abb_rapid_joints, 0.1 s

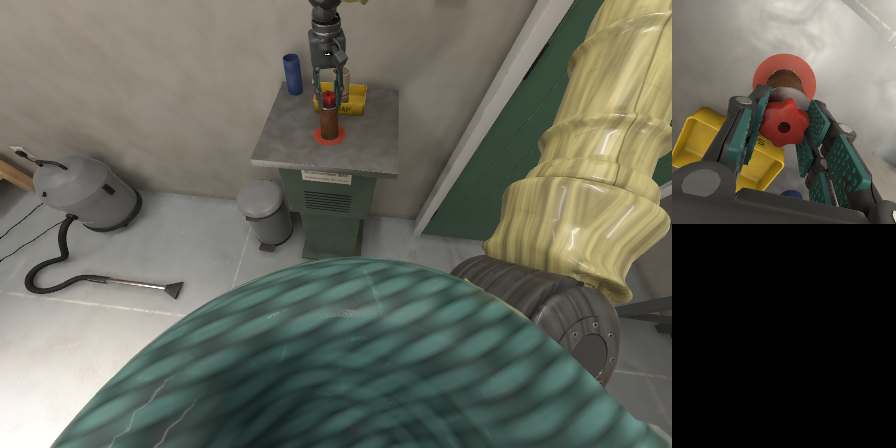R joints 127 48 54 108 111 77 -116, 707 -256 1009, 0 0 -100, 25 97 0, 37. Torso joints 580. Base. Head -23 60. Camera 112 -27 1411, 46 -19 -87, -39 -92 0
MoveAbsJ [127.4,48.4,53.8,108.1,110.9,77.2,-116.2], vmax, fine, tool0;
g_MoveTo 37.1;
Set_torso [580.1];
Set_base [0.0,0.0,0.0];
Set_head [-23.0,60.2];

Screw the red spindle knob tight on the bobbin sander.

MoveAbsJ [129.5,47.3,50.9,108.1,112.4,75.5,-89.8], vmax, fine, tool0;
g_MoveTo 27.4;
Set_head [-23.0,60.1];
